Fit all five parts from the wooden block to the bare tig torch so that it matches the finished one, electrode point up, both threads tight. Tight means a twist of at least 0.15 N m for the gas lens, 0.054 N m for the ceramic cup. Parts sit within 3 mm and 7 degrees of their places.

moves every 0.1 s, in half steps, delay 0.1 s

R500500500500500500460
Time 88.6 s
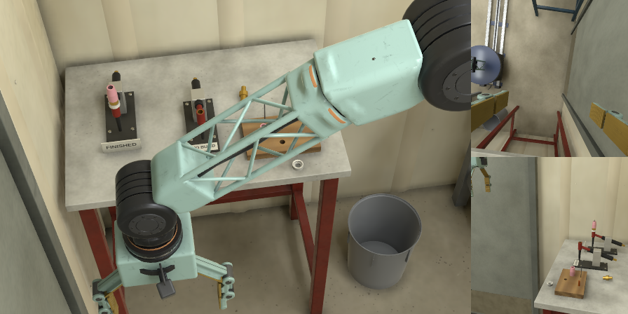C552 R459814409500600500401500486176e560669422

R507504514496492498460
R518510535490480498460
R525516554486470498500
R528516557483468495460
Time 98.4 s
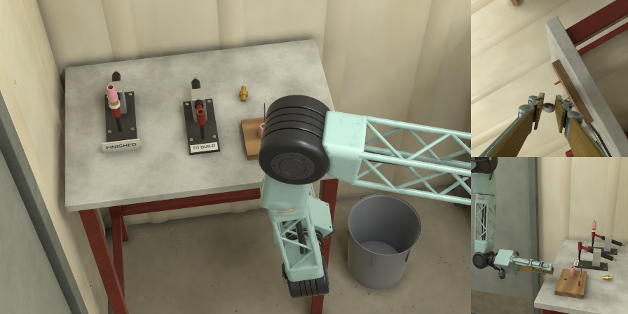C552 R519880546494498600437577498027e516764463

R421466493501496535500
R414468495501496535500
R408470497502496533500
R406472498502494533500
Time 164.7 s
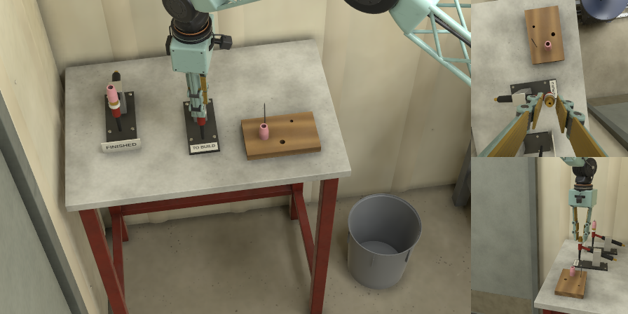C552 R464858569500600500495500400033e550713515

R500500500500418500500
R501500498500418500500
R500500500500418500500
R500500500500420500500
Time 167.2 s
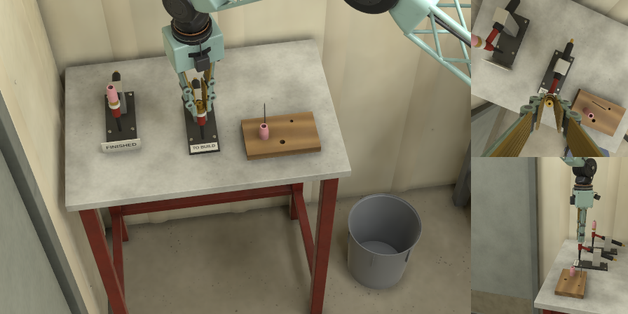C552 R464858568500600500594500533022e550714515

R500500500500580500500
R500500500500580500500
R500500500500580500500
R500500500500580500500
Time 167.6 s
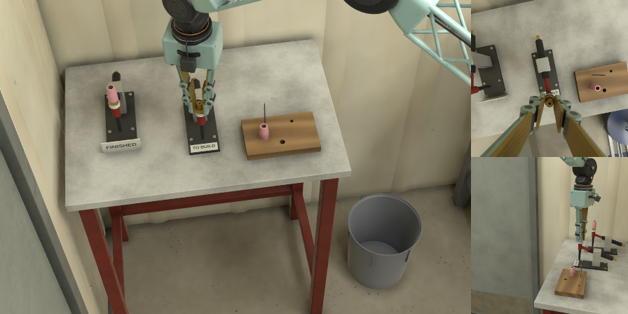C552 R464858568500600500596500473022e550714515

R500500500500578500500
R500500500500578500500
R500500500500580500500
R500500500500580500500
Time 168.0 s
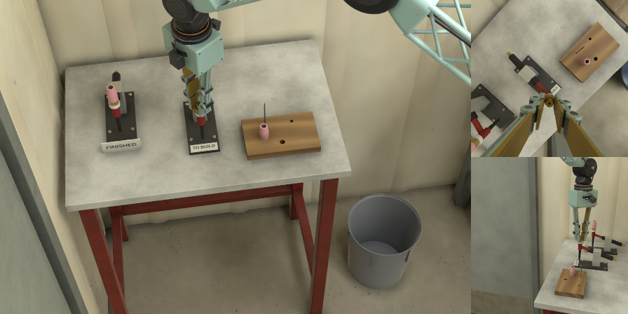C552 R464858569500600500564500423022e550714515

R500500500500580500500
R500500500500580500500
R500498500500580500500
R500498500500578500500
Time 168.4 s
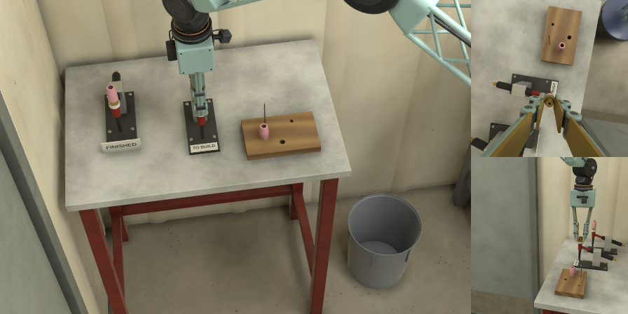C552 R464858569500600500508500400022e550714515

R500498500500578500500
R500498500500580500500
R500498500500580500500
R500498500500580500500
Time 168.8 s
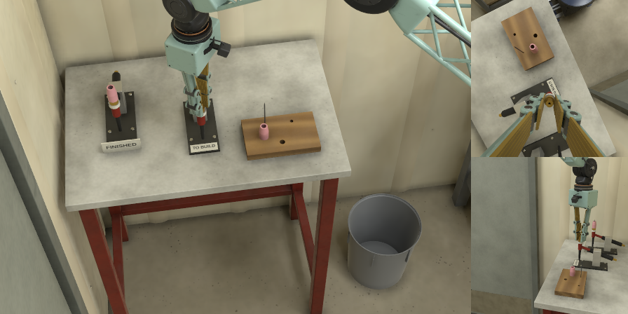C552 R464858569500600500451500413022e550714515

R500498500500580500500
R500498500500580500500
R500498500500578500500
R500498500500578500500
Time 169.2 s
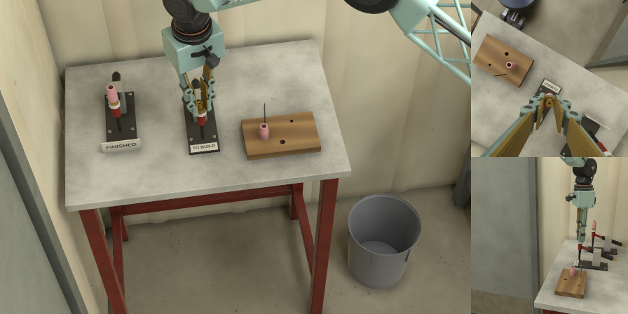C552 R464858569500600500410500457022e550714515

R500498500500580500500
R500498500500580500500
R500498500500580500500
R500498500500580500500
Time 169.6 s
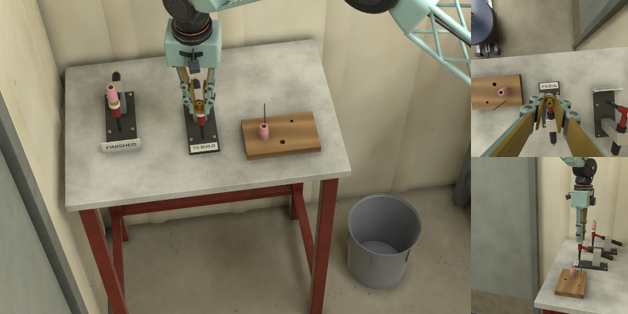C552 R464858569500600500401500515022e550714515

R500498500500580500500
R500498500500582500500
R500500500500582500500
R500500500500582500500
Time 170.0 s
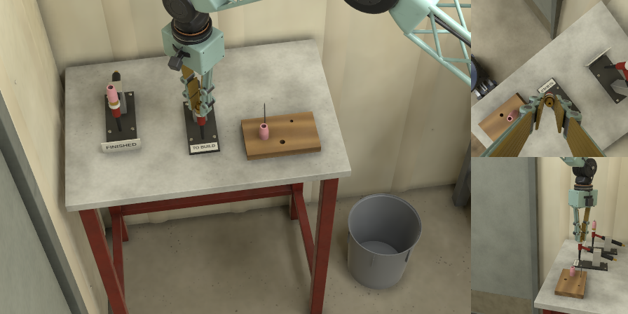C552 R464858569500600500427500568024e550714515

R500500500500582500492
R500500500500570500500
R500500500500542500500
hold
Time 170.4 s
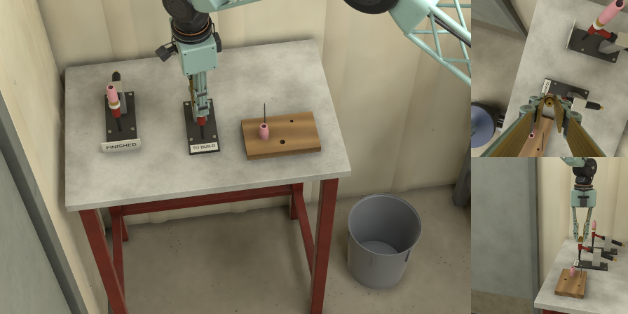C552 R464858569500600500476500597024e550714515

hold
hold
hold
R500500500500530500500
R500500500500554500500
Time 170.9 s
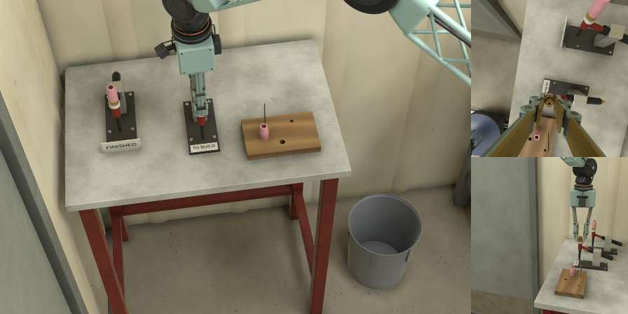C552 R464858569500600500482500598023e550714515

R500500500500540500500
R500500500500514500500
hold
R500500500500502500504
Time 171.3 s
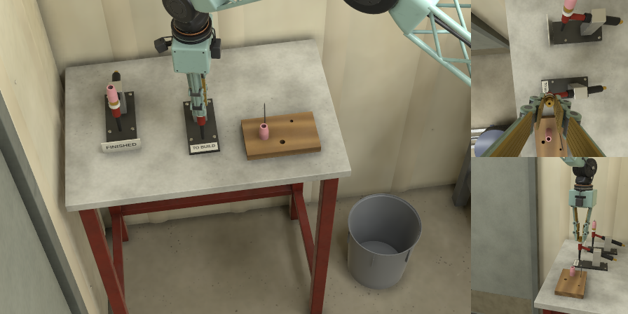C552 R464858569500600500508500600022e550714515

R500500500500500500513
hold
hold
hold
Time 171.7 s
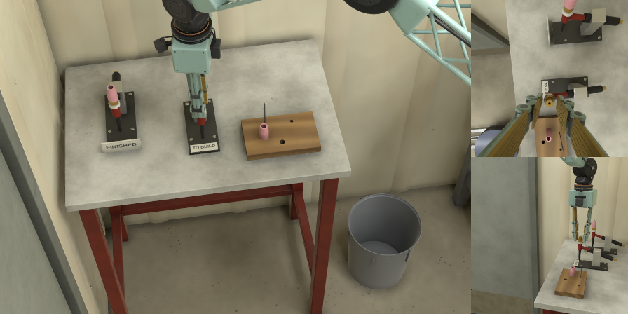C552 R464858569500600500507500600035e550714515

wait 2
R500476500
R506454502501500503500
R531454508501500513500
R558472517501500524484
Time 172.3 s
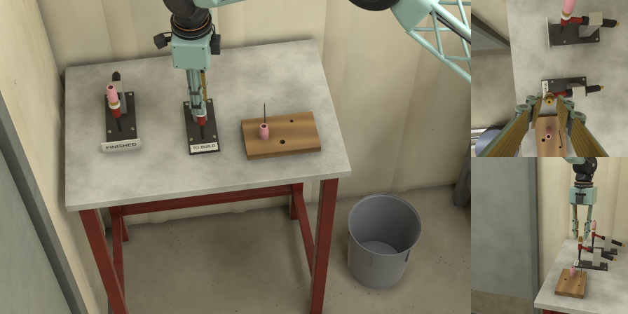C552 R464853569499600500508500600036e552710515

R579490524500500530500
R585500524502498533500
R579508524500498530500
R563508521499500523500
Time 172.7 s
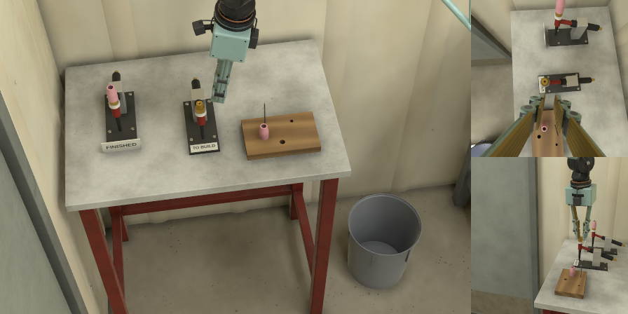C552 R478851573479598502507499600019e568691518

R545510516499500517500
R539514512499500513500
R540512512499500513500
R537512511499500513500
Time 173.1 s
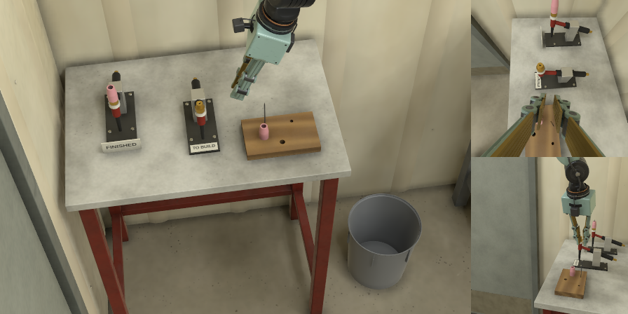C552 R489853576464593503507500600019e578684523

R533516509501498513500
R529518508501498513500
R530518510499500513500
R530518510499500513500
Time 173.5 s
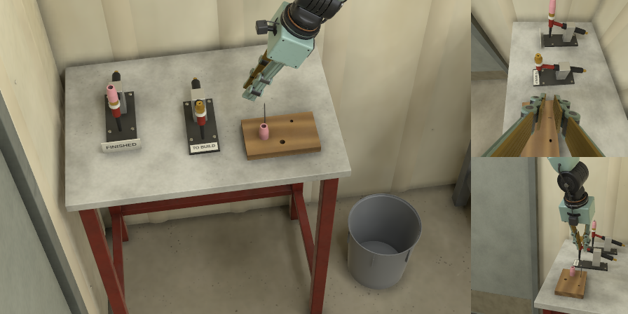C552 R497856578455589504507499600019e583684528

R529520508501498513500
R523528507500498515500
R519536506499500517500
R511528505
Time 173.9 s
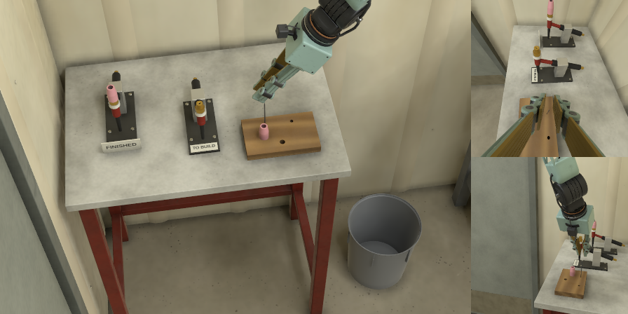C552 R503860580446584504506500600020e587686534

R504508502500500504500
hold
R500502500
R500502500500500500500
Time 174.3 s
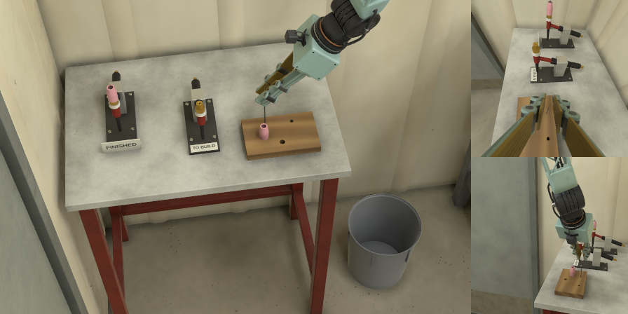C552 R504864581442581504507500600019e588689538

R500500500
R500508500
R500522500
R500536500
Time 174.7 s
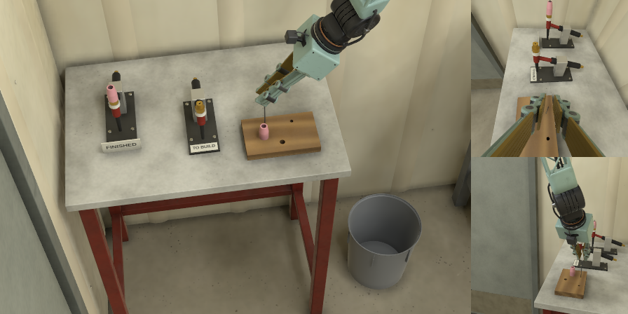C552 R504864581442581504506500600020e588690538

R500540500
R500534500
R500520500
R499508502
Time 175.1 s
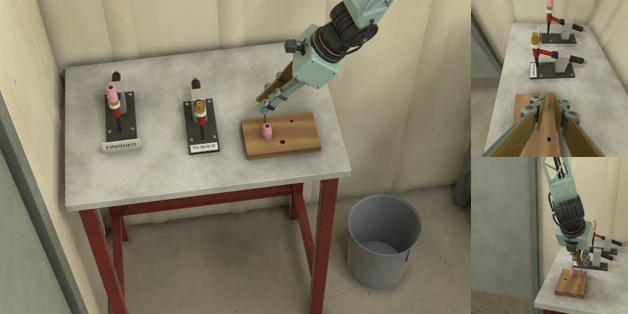C552 R504872581442582503506500600019e585696541

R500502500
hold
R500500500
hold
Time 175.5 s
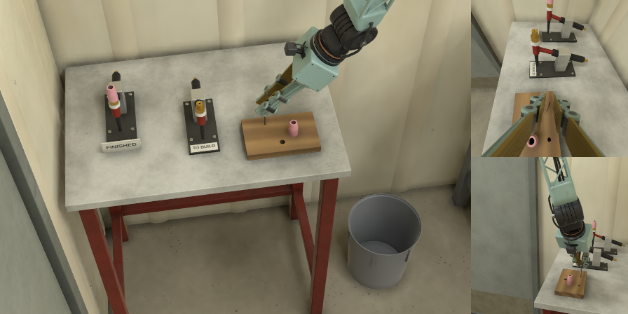C552 R504874581442581504506500600019e585697542

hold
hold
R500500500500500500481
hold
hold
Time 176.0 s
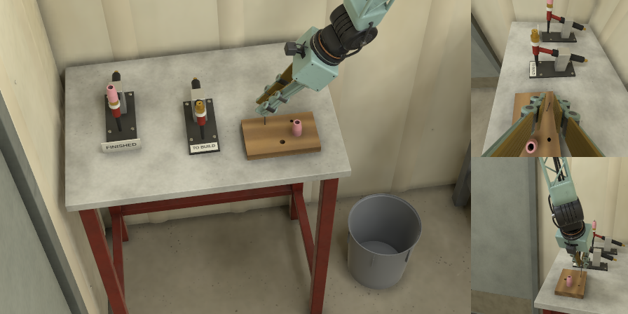C552 R504873581442581504507500600019e585697542

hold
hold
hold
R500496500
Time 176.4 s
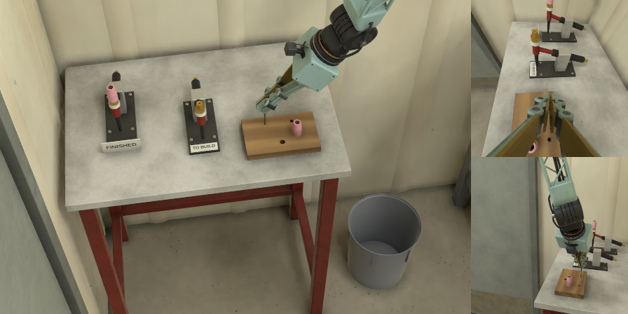C552 R504873581442581504507500600001e585697542

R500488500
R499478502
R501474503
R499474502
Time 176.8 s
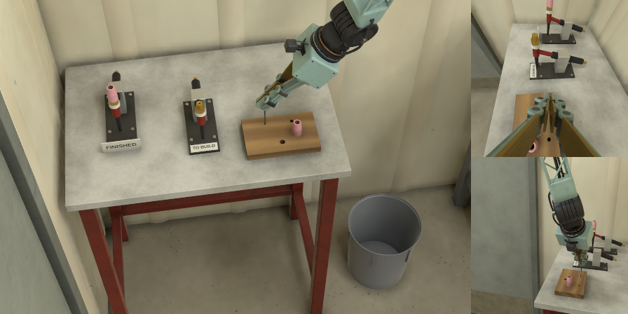C552 R504870581442581503507500600001e585695541

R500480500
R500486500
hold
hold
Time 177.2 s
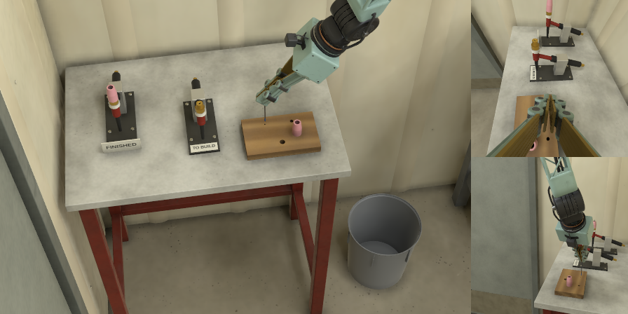C552 R504866581442581504507500600001e587691539

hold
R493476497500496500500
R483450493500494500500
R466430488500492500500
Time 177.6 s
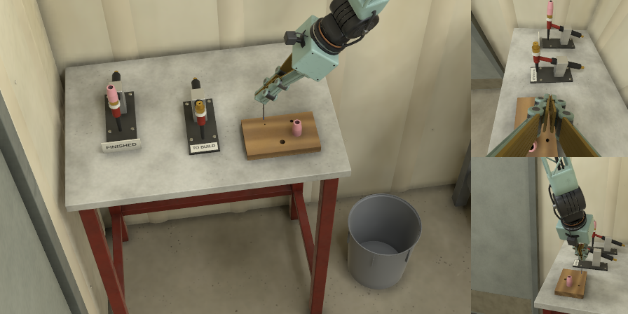C552 R503863581442581503505500600001e587690539

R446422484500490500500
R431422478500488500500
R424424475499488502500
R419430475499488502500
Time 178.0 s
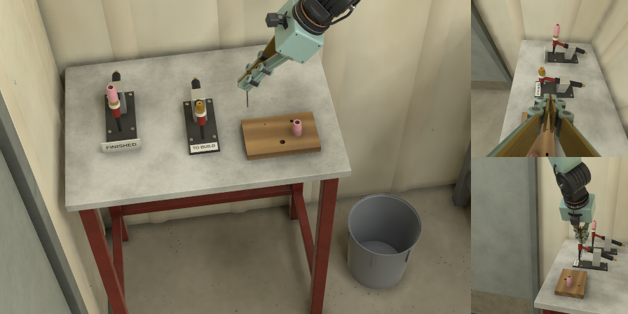C552 R491847577442582499498500600001e588682530

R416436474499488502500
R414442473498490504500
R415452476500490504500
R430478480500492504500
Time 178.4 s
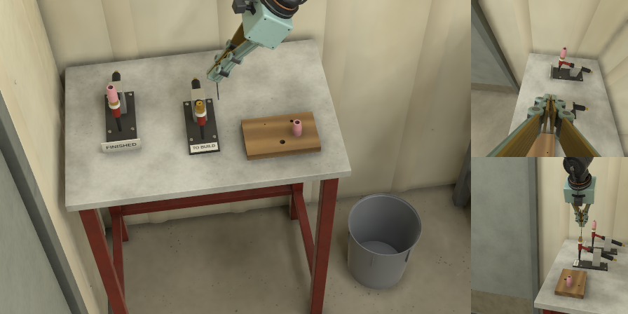C552 R473833571443582494489500599001e583679522

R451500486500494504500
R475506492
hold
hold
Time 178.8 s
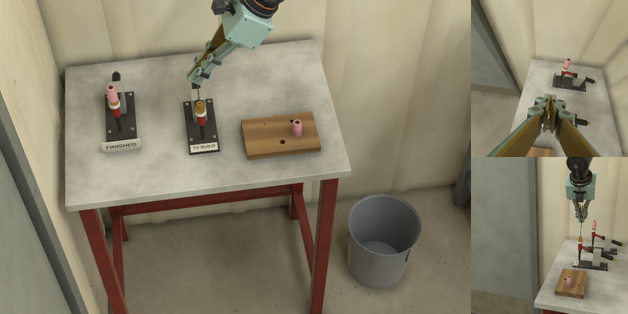C552 R464833568442581492485500599001e578682520

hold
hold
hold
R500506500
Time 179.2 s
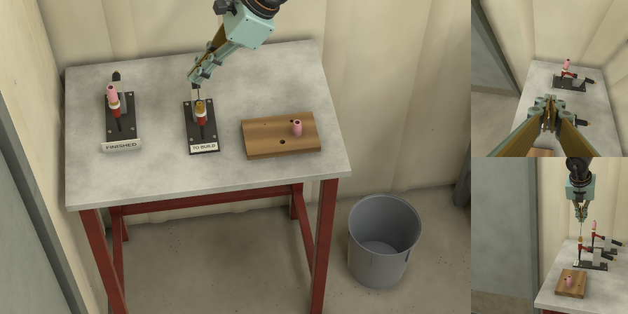C552 R464832568442581492486500599001e578682521

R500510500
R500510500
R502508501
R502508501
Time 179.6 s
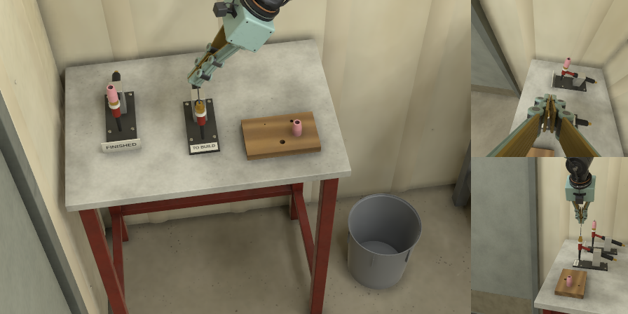C552 R464834568442581492486500599001e578683521

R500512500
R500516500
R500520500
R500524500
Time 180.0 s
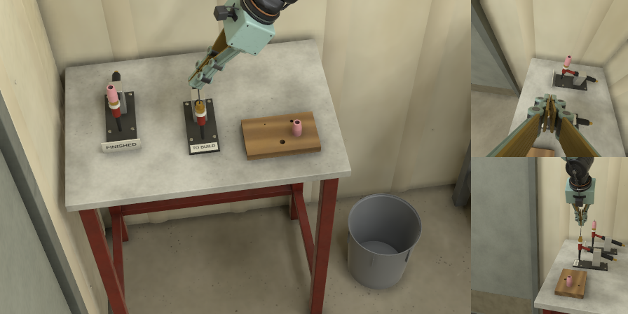C552 R465837569442581492486500599001e577684522

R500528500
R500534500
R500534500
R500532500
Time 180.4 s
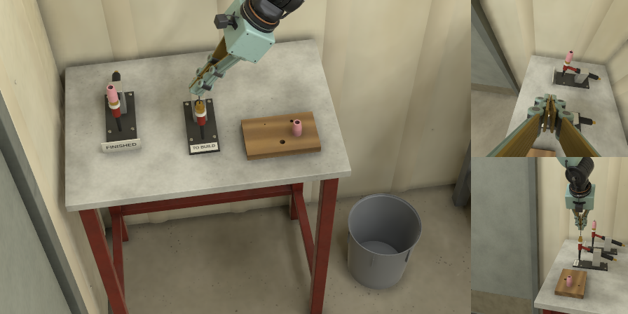C552 R465844569442581491486500599001e575688524

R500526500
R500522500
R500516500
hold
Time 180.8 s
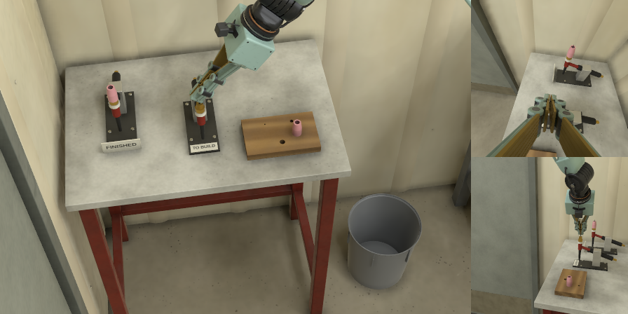C552 R465849569442581491486500599001e573692525

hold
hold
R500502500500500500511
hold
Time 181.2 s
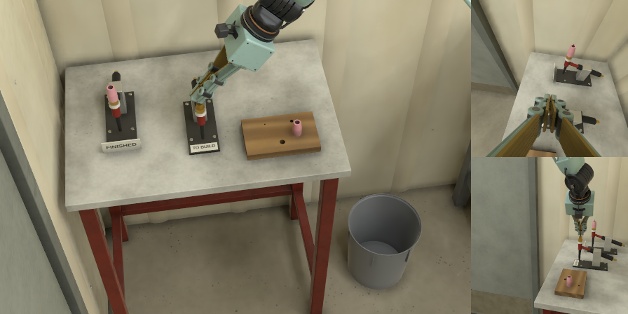C552 R465849569442581492486500599001e573692525

hold
hold
hold
R500498500
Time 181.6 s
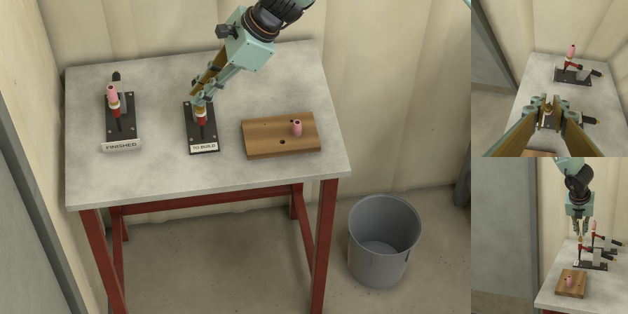C552 R465850569441581492486500599017e573692526

hold
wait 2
R500476500
R504452500501498498500
R526450500501490492500
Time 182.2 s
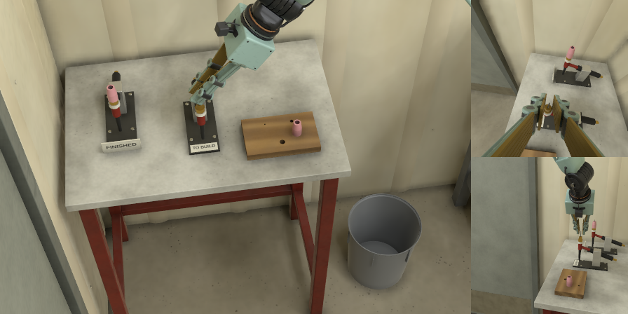C552 R464846569441580492486500599017e573691525

R551472502502482486521
R571500506504474480500
R585520505505470478500
R588534508505470476500
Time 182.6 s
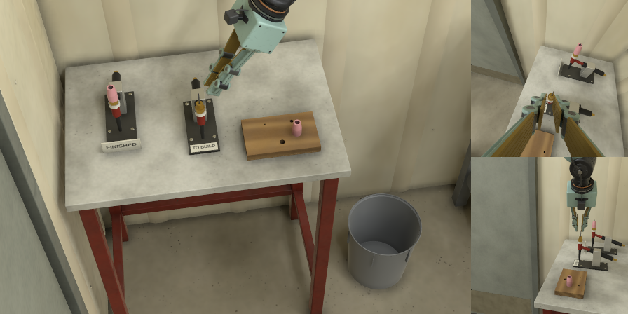C552 R476842569451586487471498596021e579685524

R588540508506468474500
R586540505509468473500
R585544505511468474500
R585546505513468475500
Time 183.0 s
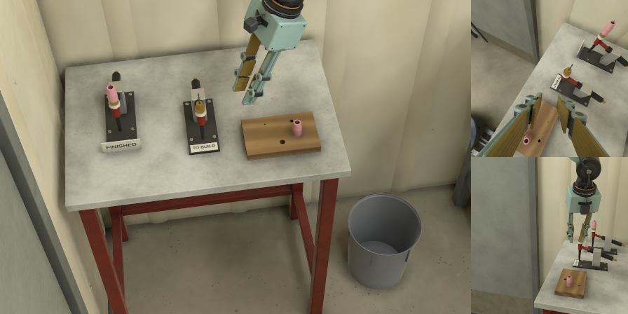C552 R494849571469593483450499587038e581686528

R584550506514470476500
R580554505516470476500
R578556506518468477500
R572562504517468479500
